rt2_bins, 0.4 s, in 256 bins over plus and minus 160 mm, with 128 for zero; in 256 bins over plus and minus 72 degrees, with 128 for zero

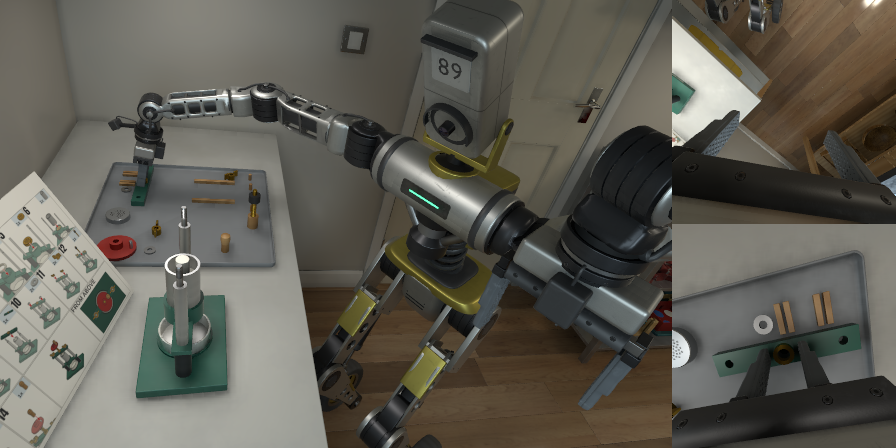R 375 -700 34, 15 -9 -98, -54 -84 0, 37. L 415 342 400, 0 0 -100, 0 100 0, 110. Base. Camera 813 385 739, -62 -53 -57, -72 67 17

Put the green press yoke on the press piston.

0 128 128 140 128 128 128 254 128 128 128 128 128 128 0 128 128 128
